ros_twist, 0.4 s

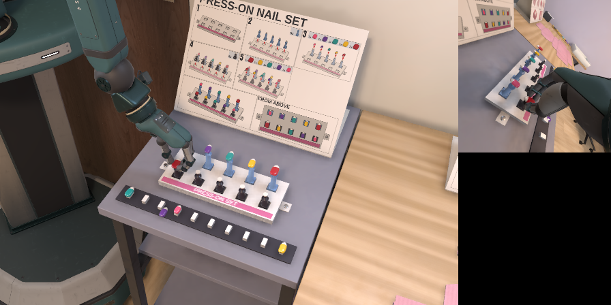R 423 262 44, 0 1 -100, 84 55 0, 13, tips 16 33 124, 24 60 126, 7 61 125. Base. Camera 1100 -26 828, -59 37 -72, 51 86 2

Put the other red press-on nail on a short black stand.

twist: {linear: {x: 0.000, y: 0.000, z: 0.000}, angular: {x: 0.00, y: 0.00, z: 0.00}}
gripper: {position: 0.019}
thumb: {thumb_x: 0.000, thumb_y: -0.018, thumb_z: 0.003}
index: {index_x: 0.001, index_y: 0.012, index_z: 0.001}
middle: {middle_x: 0.001, middle_y: 0.011, middle_z: 0.001}
cmd_vel: {linear: {x: 0.000, y: 0.000}, angular: {z: 0.000}}
